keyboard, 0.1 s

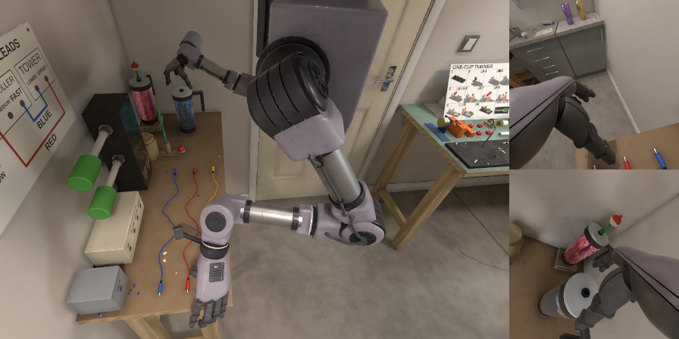R -320 558 1116, 6 98 17, -93 -1 36, 96, tips 14 -8 124, 26 103 125, 5 105 125, -12 42 59, -27 39 53. L -125 668 247, -38 92 4, -24 -14 96, 96, tips 15 12 123, 26 -105 124, 5 -106 125, -16 -106 122, -40 -102 103. Base. Camera 813, 2 70 72, 100 -3 0

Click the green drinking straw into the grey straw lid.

R> a6 r9 s19 q2 thumb 0 -2 0 ring 0 -1 3
